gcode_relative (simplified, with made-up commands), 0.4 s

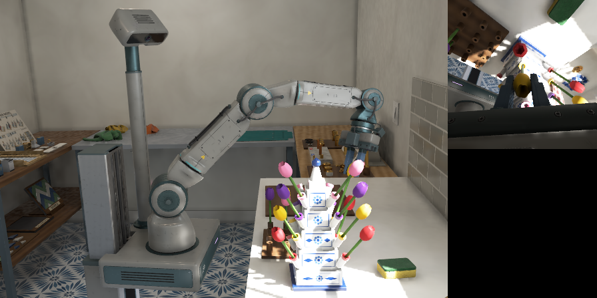R 605 114 1203, -23 -29 -93, 76 -65 2, 24. Base. Camera 477 -1297 1608, -18 96 -23, 98 17 -4

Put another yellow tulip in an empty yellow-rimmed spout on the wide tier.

G91 G1 X-8.1 Y-9.6 Z-20.2 A-1.0 B-0.2 C0.5 S21.8
